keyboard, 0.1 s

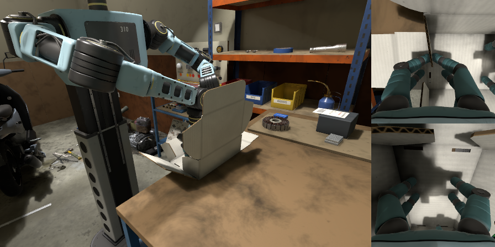R 27 390 606, 1 100 0, -72 0 69, 63, tips 18 -39 131, 19 40 131, -19 40 131, -19 -37 131. L 129 369 708, 22 95 -23, -73 0 -69, 0, tips 20 3 129, 19 -10 130, -19 -26 131, -19 26 131. Base. Camera 1257, -2 39 92, 100 6 0

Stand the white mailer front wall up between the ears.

R> z3
